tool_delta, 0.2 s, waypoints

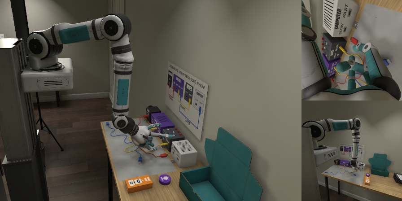R 47 665 1031, 67 70 27, -74 58 34, 93, tips 0 -124 124, 17 -6 147, -12 -17 93, -11 15 147, -111 -36 130. Base. Camera 745, 2 37 93, 100 -5 0

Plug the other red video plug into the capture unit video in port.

R497497511501501501500t500499500i500500500r500500500l499500499 B500501500
